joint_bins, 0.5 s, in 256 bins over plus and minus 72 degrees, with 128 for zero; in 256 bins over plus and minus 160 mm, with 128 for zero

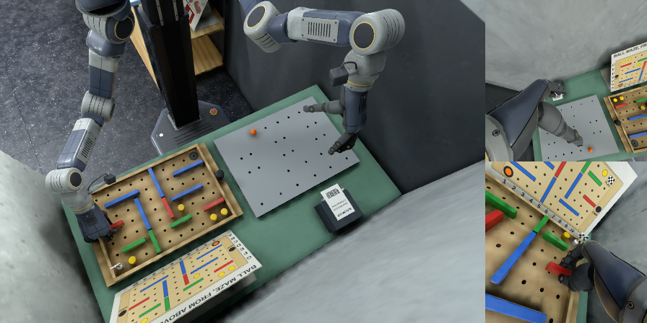R joints 65 35 -34 73 38 -70 -29, 503 -500 61, 0 2 -100, 100 -7 0, 9, tips 15 34 125, 24 57 126, 6 58 125, -10 43 55, -22 42 51. L joints -16 107 45 26 -44 -105 14, 648 96 464, -30 -29 -91, -93 -13 34, 96, tips 15 12 123, 21 -106 124, 4 -106 125, -13 -107 122, -28 -104 102. Torso joints 620. Base. Camera 808 -269 1035, -29 26 -92, 50 86 8

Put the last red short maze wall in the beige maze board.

127 126 128 125 127 132 127 0 128 128 128 128 128 128 128 128 128 128 128 128 128 128 128 128 128 128 128 128 128 128 255 128 128 128 128 128 128 128 128 128 128 128 128 128 128 128 128 128 128 128
